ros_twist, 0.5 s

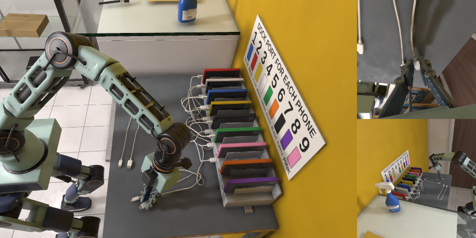R 462 -207 38, -29 -19 -94, 55 -84 -1, 15. Base. Camera 502 -477 802, 9 61 -79, 99 -10 4

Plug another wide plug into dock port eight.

twist: {linear: {x: 0.076, y: 0.033, z: 0.008}, angular: {x: -0.01, y: 0.00, z: 1.07}}
gripper: {position: 0.000}
cmd_vel: {linear: {x: 0.000, y: 0.000}, angular: {z: 0.000}}
